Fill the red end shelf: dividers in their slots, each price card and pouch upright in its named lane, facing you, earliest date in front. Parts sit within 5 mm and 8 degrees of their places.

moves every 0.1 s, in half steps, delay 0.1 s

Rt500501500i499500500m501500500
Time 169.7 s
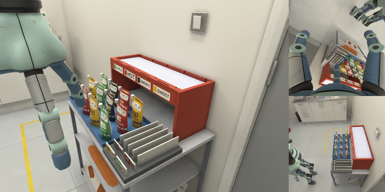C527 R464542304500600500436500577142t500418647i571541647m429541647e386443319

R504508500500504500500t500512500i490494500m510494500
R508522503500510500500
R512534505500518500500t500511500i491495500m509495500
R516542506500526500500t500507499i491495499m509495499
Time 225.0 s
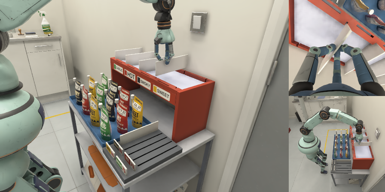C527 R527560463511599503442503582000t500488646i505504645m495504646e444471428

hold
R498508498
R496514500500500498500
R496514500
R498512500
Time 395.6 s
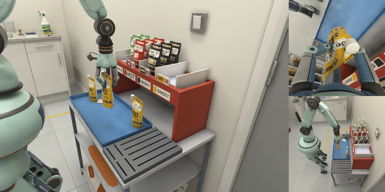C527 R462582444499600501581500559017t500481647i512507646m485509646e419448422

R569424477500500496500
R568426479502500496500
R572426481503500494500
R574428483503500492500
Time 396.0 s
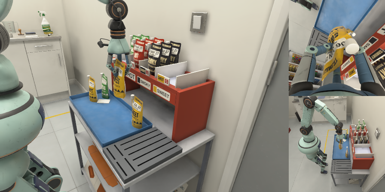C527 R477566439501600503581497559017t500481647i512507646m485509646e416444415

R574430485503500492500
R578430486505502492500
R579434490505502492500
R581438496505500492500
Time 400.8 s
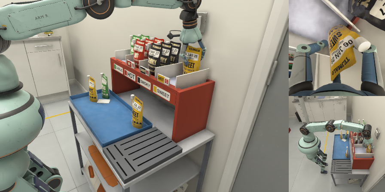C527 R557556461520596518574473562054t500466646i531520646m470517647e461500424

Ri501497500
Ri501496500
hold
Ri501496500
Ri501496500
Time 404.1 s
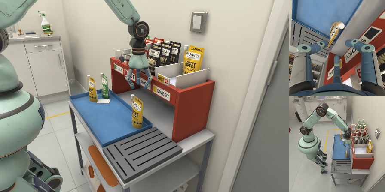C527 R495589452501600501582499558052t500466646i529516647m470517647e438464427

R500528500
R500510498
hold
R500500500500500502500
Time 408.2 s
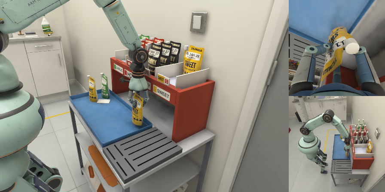C527 R495612451501600500583500556018t500481646i514508646m486508646e448479431

R504446484
R504430478
R509412473
R513402469
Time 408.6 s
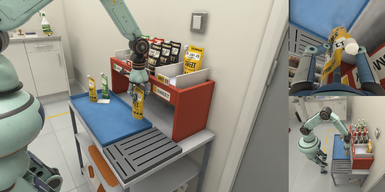C527 R495600448501600500583500556018t500481646i514508646m486508646e443470427

R513402471
R515398471
R517400474500500500500
R523400474
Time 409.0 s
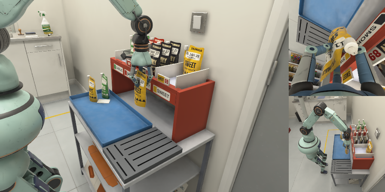C527 R499578442501600500583499556017t500481646i514508646m486508646e435459420

R524400476502500498500
R528402479
R536402481502500498500
R547408491502498496500
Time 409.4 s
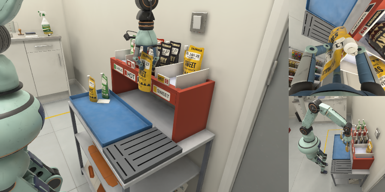C527 R504556436502600502583497556017t500481646i514508646m486508646e429452415

R556420500
R567440513500500498500
R578462524502500496500
R585488537
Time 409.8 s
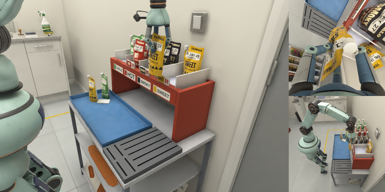C527 R516539436504600503582495556017t500481646i514508646m487508646e432454414

R588510547502500496500
R585530553
R577542552502498496500
R564550544
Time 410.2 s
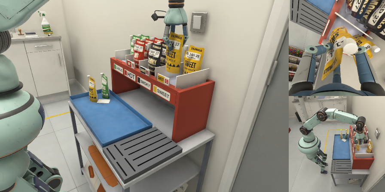C527 R535541446505600504582493556017t500481646i513508646m487508646e448472419

R547550535500500496500
R528538521
R511526509
R504514502
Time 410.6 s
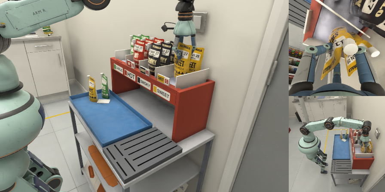C527 R545552454506600504582492557017t500481646i513508646m487508646e458494424

hold
hold
hold
hold
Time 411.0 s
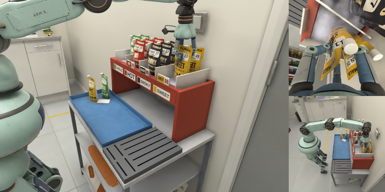C527 R546554454507600505582492557017t500481646i513508646m487508646e459495424

hold
hold
R500500496500496500500
R501502494500494500500
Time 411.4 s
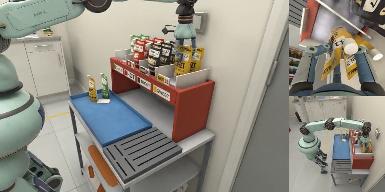C527 R546554454507600505582491557017t500481646i513507646m487508646e459495424

R501502494500494500500
R500504498
R500510500
R498512500
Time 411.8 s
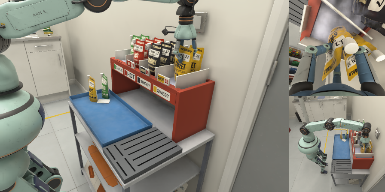C527 R546555453507600505579491560017t500481646i513507646m487508646e459495424

R498506500
hold
R500502500
hold
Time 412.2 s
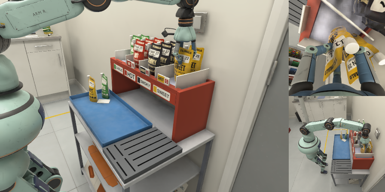C527 R546556453507600505579491560016t500482646i513507645m487509645e459494424

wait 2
R500502500t500508497
Rt500502499i497498498m502497498
Rt500492500i508505500m491503500
Rt500485500i516509501m484508501
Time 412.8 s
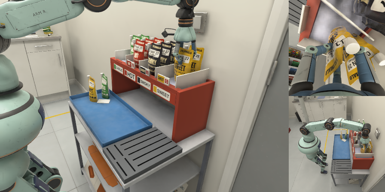C527 R546557453507600505579491560018t500481646i513508646m487509646e459494424

Rt500486500i517509501m484508501
Rt500489500i514507501m486507501
Rt500496500m494503500
Ri503501500m499500500
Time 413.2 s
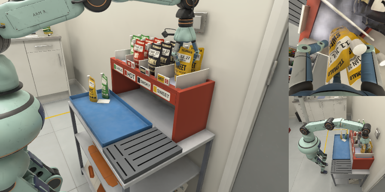C527 R546557453507600505579492560053t500465646i530517646m470517647e459494424

Rt500501500i499499500
hold
hold
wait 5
R504484502
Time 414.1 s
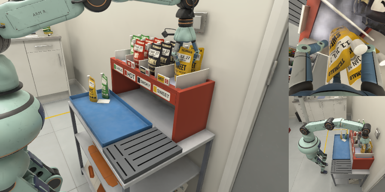C527 R546557453507600505579492560052t500466646i530517646m470517646e459494424

R506466505502500498500
R506454505504500496500
R502448500505500494500
R502448500503500494500
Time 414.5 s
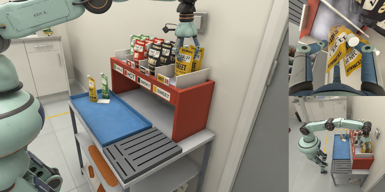C527 R547550454508599507579489560052t500466646i529517646m471517646e459496424

R500448500503500494500
R496458502
R485462505502500498500
R464472515
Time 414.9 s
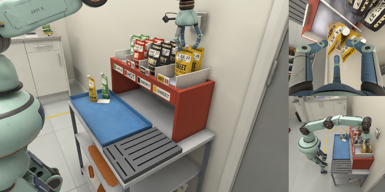C527 R547539454512599509579485560052t500466646i529517646m471517646e457490423

R439472524500500502500
R418476532498500502500
R406484539498500502500
R400492540
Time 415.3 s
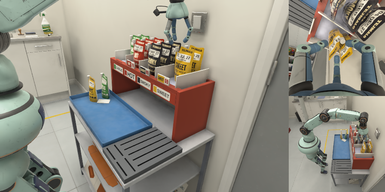C527 R535534459512599509579485560052t500466646i529517646m471517646e445471424

R399500542498500504500
R401506545
R403512547497502506500
R403518547
